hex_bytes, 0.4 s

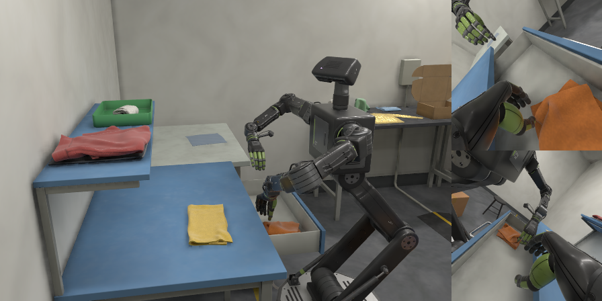R 161 692 1814, 6 94 -34, 13 -35 -93, 56, tips 15 11 124, 21 83 125, 4 83 125, -13 83 121, -28 86 109. L 176 816 1550, -7 100 -1, 11 0 -99, 28, tips 16 -27 124, 21 -69 125, 4 -71 125, -12 -72 122, -28 -74 110. Base. Camera 1574, 0 31 95, 100 1 0

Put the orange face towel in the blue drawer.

8008008008008008006958008008008008008008008008008008008008008008008107F79327F97F87E9A7080083E8027FA7ED8008007EF800800800800800800800800800800
